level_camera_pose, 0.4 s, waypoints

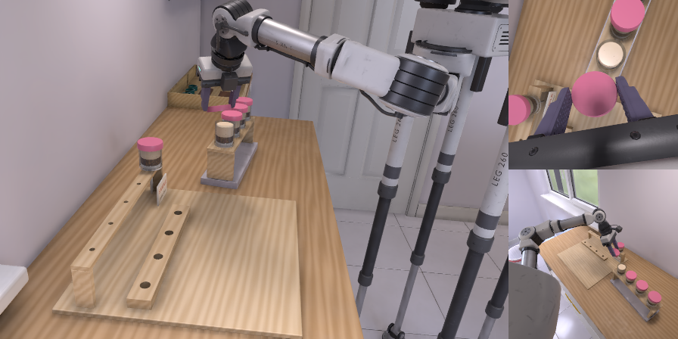R -64 279 967, -13 89 44, 92 -6 39, 57. Base. Camera 515, 3 42 91, 100 -7 0
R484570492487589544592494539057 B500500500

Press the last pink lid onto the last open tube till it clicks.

R490575501485585550596500528045
